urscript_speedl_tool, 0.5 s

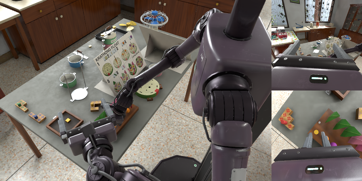R -136 940 660, -42 91 -8, -20 -1 98, 28. L -145 451 368, -41 7 91, 91 0 41, 110. Base. Camera 1041, 0 71 70, 100 0 0

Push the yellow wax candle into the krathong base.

speedl(in_tool([0.002, 0.002, 0.051, 0.01, -0.01, 0.01]), a=5) # right
rq_move(190) # right
speedl(in_tool([0.000, 0.000, 0.000, 0.00, 0.00, 0.00]), a=5) # left
rq_move(0) # left
set_base([0.000, 0.000, 0.000])
